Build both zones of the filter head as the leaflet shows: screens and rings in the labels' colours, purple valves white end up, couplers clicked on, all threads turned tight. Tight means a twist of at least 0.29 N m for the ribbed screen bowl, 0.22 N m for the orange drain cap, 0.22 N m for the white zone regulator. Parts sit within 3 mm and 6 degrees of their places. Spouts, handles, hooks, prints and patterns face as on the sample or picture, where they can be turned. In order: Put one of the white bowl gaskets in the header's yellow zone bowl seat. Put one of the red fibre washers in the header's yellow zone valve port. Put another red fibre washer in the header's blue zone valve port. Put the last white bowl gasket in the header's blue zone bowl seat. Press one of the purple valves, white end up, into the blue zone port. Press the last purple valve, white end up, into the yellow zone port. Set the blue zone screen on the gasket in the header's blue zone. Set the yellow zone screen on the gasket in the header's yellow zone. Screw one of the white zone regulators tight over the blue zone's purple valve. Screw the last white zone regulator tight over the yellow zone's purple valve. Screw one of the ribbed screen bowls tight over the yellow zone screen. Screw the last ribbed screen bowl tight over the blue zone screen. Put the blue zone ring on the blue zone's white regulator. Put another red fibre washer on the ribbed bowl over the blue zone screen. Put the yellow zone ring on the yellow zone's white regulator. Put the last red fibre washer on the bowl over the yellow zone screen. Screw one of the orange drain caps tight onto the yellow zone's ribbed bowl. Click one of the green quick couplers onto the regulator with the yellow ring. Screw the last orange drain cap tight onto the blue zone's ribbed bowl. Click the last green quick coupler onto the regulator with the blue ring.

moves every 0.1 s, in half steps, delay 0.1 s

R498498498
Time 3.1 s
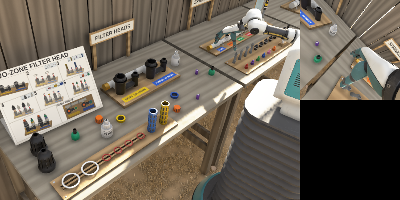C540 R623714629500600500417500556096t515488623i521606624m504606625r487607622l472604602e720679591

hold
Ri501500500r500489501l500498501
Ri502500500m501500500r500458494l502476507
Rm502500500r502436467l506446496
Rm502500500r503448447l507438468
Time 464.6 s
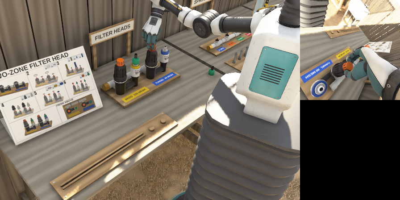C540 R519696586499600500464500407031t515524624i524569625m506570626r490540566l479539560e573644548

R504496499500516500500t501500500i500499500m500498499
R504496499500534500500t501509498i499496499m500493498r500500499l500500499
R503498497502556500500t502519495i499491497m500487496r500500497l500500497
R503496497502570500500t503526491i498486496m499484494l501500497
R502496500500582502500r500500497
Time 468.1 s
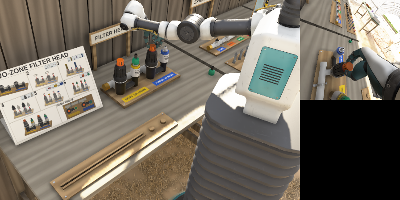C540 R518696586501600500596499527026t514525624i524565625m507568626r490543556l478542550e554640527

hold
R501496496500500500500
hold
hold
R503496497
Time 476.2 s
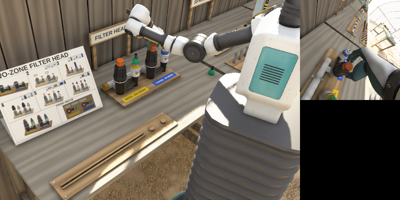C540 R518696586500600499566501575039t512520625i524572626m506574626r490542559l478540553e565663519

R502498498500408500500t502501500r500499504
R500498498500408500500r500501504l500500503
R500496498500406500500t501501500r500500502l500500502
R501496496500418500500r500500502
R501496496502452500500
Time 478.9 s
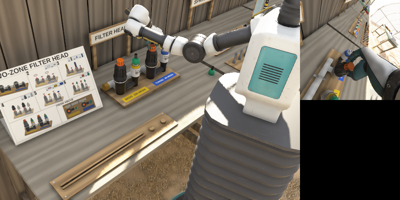C540 R517697587499600500580500560023t508528623i525562624m508571626r490540562l479539556e562659521

R503494493500488500500t514523492r500500497l500500498
Rt516524492l500500498
Rt516524492m497480492r500501497l500501498
hold
R503496495500502500500
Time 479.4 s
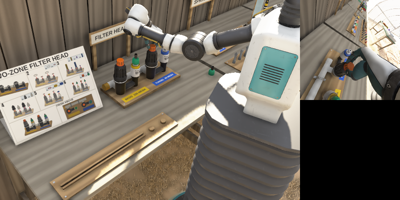C540 R517697587499600500579501561024t512528623i524563625m507571626r490541558l479540553e561657521

R503494493500500500500t509517495i498494498m499486495l500500499
R503494493500494500500t503505499i500499500m500496499l500499500
R503492493500490500500t500499500i500501500m501501500r500500501l500500501
Rt500497500i500504500m500503500l500500501
R503494495t500494500i500506500m500505500
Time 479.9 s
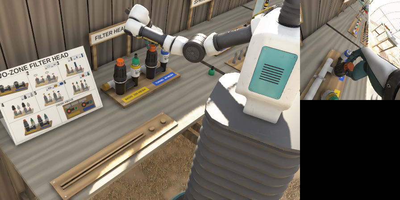C540 R517696587499600501576500565027t512527624i525564625m507573626r490541558l478540553e561658521

Rt501490500i500511500m499507499r500500502l500500502
Rt502493501i499511500m499504499
Ri499507500m499499499r500499506l501498503
Rt502499500i499501500l501498503
Rt501500500m500497500r500500504l501499503
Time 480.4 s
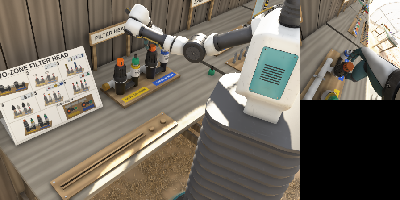C540 R517696586499600500576500565045t514518624i524577625m506578625r490540562l478539556e561658521

Rt501501500i500499500m500499500r500500503l500501503
R506480499500494500500t501505500i500499500m500499500l500501502
R512456499500484500500t501513498i499495500m500495499r500500499l500501500
R521452501500468500500t501506499i500497500m500497499r500500499l501500500
R531466503500448498500t500496500i500500501m500500501r499500500l500500501
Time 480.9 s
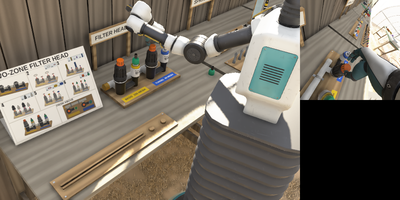C540 R518691587499600500570501571033t515526623i523573625m506573625r490540565l479539559e563660521

R538480506500436498500i500502500m500502501r500500501
R541488507502434500500l500500501
R543492507502434500500
R542496505500432498500
R543498507500430498500
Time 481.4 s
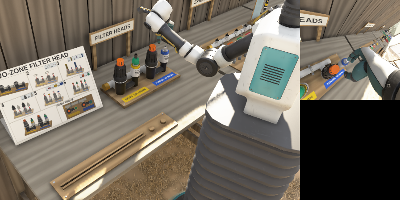C540 R529687589500600500519500598040t515519624i523574625m506574625r490540566l479539560e578675520

R543502509500432500500
R541504507500434502500
R541506507500432500500
R540508505500432500500
R540512505500432500500
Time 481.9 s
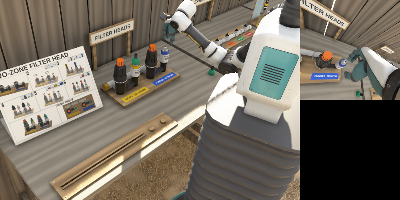C540 R540689592500600500457500590040t515519624i523574625m506574625r490540566l479539560e605682530

R538514506500434500500
R538516506498434500500
R536516506498434502500
R534516507498434502500
R534518507498434500500
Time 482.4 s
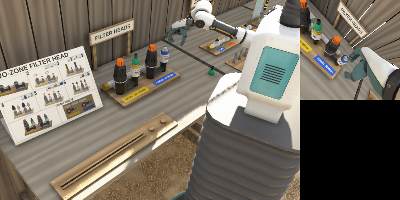C540 R550694594500600501412500547040t515519624i523574625m506574625r490540566l479539560e641665550

R535520509498434500500
R536520512498434500500
R534520513500434500500
R533520511500434500500
R535520509498432500500
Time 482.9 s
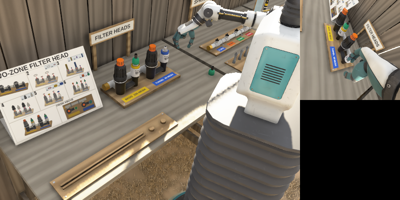C540 R560700596501600501401501488040t515519624i523574625m506574625r490540566l479539560e652644560

R543524507498440502500
R553530508500454502500
R571540513500470500500
R584550516
R590556518
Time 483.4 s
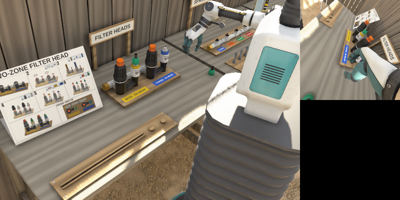C540 R574710600499600500414499448040t515519624i523574625m506574625r490540566l479539560e648646560

R592556518
R590554518
R590554518
R581548514
R566540512
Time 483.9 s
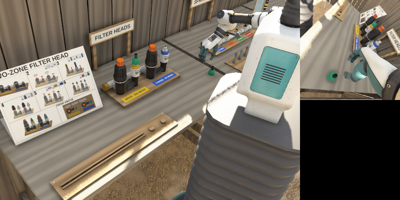C540 R599725606499600500414499449040t515519624i523574625m506574625r490540566l479539560e655642560

R543526507
R518508500
hold
hold
hold
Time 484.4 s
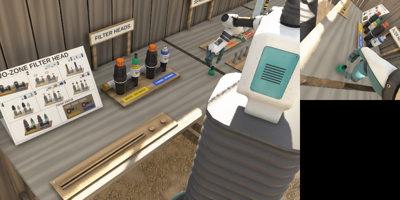C540 R606730607499600500414499448040t515519624i523574625m506574625r490540566l479539560e655645558

hold
hold
R496496499
hold
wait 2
R503500493t500505500i500496500m500495500
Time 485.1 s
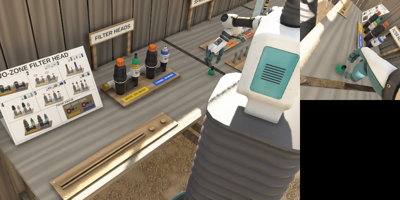C540 R606730607499600500414499448040t515519624i523574625m506574625r490540566l479539560e654645558

R506506490
R505518493i500496500
R501528496t500506500i500497500m500497499l500500499
R497526497t500501500i500499500m500499500l501500500
R497516497t500508498i500496499m500495498r500500499l500500499
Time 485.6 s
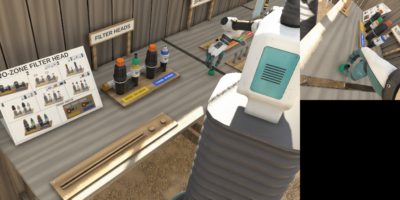C540 R607736606499600499414499448028t515526624i523569625m506569625r490540566l479539559e653649557

R499506496t500498500i501500500m500501500r499500500l500500501
hold
Ri500502501m500503501r500500501
Rt500498501
Rt500503500i500495500m500496500
R498498498t500504500l500500499
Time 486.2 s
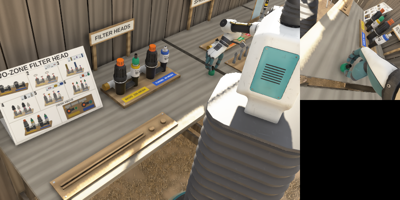C540 R607737606499600500414499448030t515525624i524569626m506569625r490540566l479539560e651652556

Rt500505500i500494500m500495500
R499498496t500504500i500495500m500496500
Rt500503500i500495500m500496500
Rt500503500i500494500m500495500
Rt500504500i500495500m500496500
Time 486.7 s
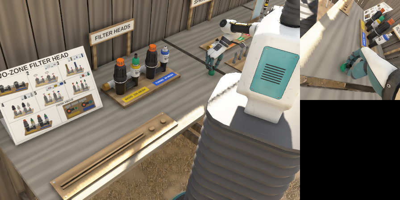C540 R607738606499600500414499448017t515530624i524561626m506563625r490540566l478539559e650652556

Ri500494500m500496500
Rt500504500i500494500m500495500
Rt500499500i500499500m500495500
Rt500506498i499497498m500499499r500500499
Rt501513496i498496498m500497498r500500497l501500498
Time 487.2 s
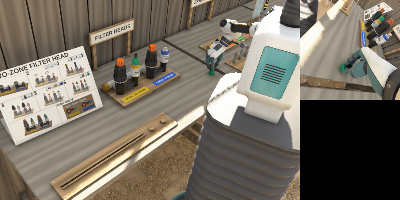C540 R607738606499600500414499448009t515532625i524555626m506557626r490540566l478539559e650652556

hold
R497490497i499495498m500496498r500500497l501501497
R491466498i499494498m499495498r500500497
R481440496i499493498m499494497r500500497l501500498
R456428496t502511497r500500497l500500498
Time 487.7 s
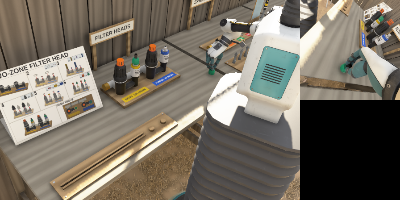C540 R606736606499600500414499448007t515534624i524555625m506558625r490540563l479540556e652650557

R433430493t502512496m500494497r500500497l500500498
R416436492l500500498
R412442493t502513496r500501497l500501498
R412446493500500500500i498493497m500494497l500501498
R410444494l500501498
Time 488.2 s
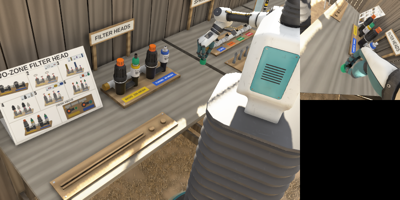C540 R589719605500600500414500448007t515535624i524554626m506558625r490540559l479540553e652644560

R412446493t502513496m500493497r499501499
R412446493t502514496l500501499
R412446493
R410446494i498493497r500502499
R412446493t503515495
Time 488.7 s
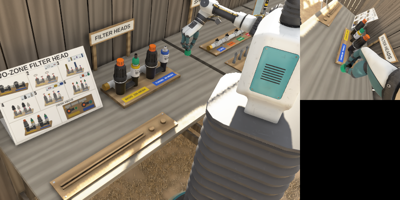C540 R565705604500600500414500448007t515535624i524554625m506558625r490541557l478542551e636653560

R412446491i498492497
R412450491m499492497
R414454493
R433476493
R454500494
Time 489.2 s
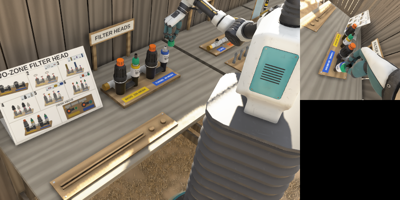C540 R539691603500600499414499448006t515535624i524554625m506557625r490543556l478542551e606656557

R478506495
R495500497
hold
hold
hold
